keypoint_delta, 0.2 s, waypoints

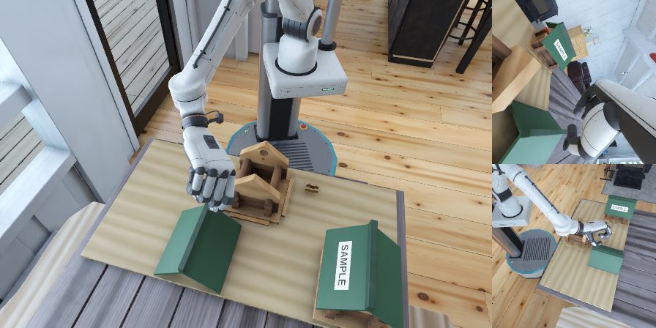R -103 685 425, -27 78 -56, 70 -23 -67, 13, tips 24 42 155, 25 91 156, 9 62 105, -14 57 94, -30 55 85. Base. Camera 872, 0 77 64, 100 0 0

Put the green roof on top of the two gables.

R490513493501487479500492491t500500500i499500500m500500500r500500500l501499499 B500500500
